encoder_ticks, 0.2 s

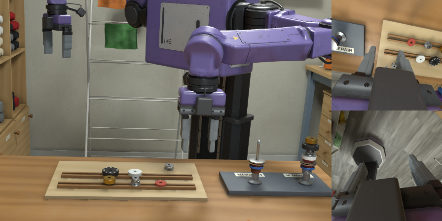R joints 169 -16 -25 131 41 -57 -25, 362 -340 219, 0 0 -100, 0 -100 0, 94. L joints 84 73 90 106 -61 -103 112, 479 359 107, 1 0 -100, 73 -68 0, 48. Torso joints 761. Base. Camera 1221 926 420, -72 -65 -25, -68 73 5
3976,1861,1768,3540,2516,1400,1762,94,3003,2881,3077,3254,1350,880,3323,48,761,0,0,2048

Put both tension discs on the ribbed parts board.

3976,1861,1768,3541,2516,1400,1762,94,3038,3008,3079,3344,1397,834,3308,48,760,0,0,2048
